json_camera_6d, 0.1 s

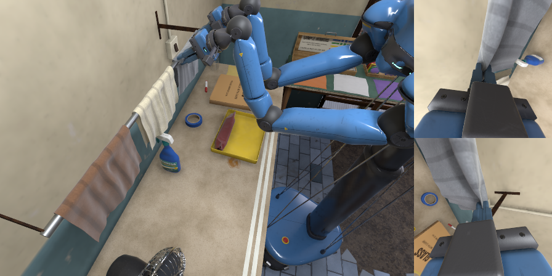R -29 -430 902, -81 17 56, -51 -67 -53, 3. L -85 -279 772, -81 18 57, 52 67 53, 10. Base. Camera 1845, -1 -66 -75
{"right": {"position": [-0.029, -0.430, 0.902], "rotation": [-0.288, 0.719, -0.633, -0.514, -0.674, -0.531], "gripper": 0.003}, "left": {"position": [-0.085, -0.279, 0.772], "rotation": [0.289, -0.718, 0.633, 0.518, 0.674, 0.528], "gripper": 0.010}, "base": [0.000, 0.000, 0.000]}

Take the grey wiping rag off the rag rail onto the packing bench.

{"right": {"position": [-0.030, -0.429, 0.903], "rotation": [-0.288, 0.719, -0.633, -0.514, -0.674, -0.531], "gripper": 0.006}, "left": {"position": [-0.087, -0.280, 0.773], "rotation": [0.289, -0.718, 0.633, 0.519, 0.673, 0.527], "gripper": 0.006}, "base": [0.000, 0.000, 0.000]}
